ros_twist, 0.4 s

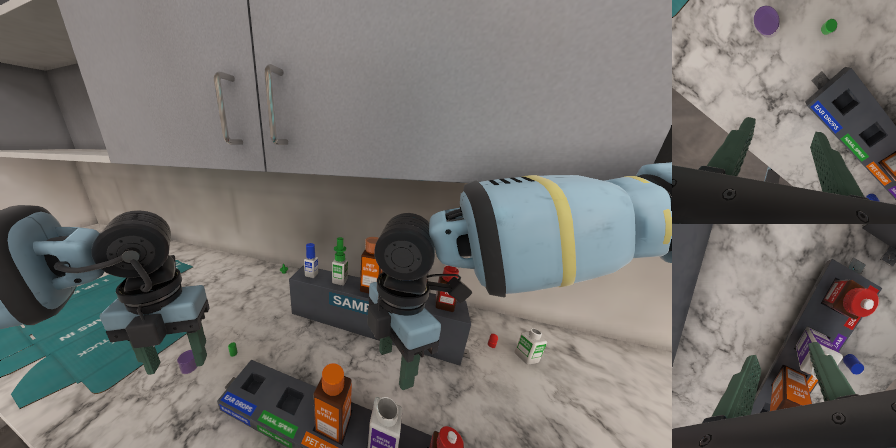R 462 -96 139, 0 -3 -100, -95 -31 1, 51. L 462 256 143, 1 0 -100, 20 -98 0, 59. Base. Camera 199 0 472, 94 0 -34, 0 -100 0

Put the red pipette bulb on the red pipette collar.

right_twist: {linear: {x: 0.046, y: -0.207, z: -0.059}, angular: {x: 0.00, y: -0.03, z: 0.17}}
right_gripper: {position: 0.051}
left_twist: {linear: {x: 0.000, y: 0.000, z: 0.000}, angular: {x: 0.00, y: 0.00, z: 0.00}}
left_gripper: {position: 0.059}
cmd_vel: {linear: {x: 0.000, y: 0.000}, angular: {z: 0.000}}
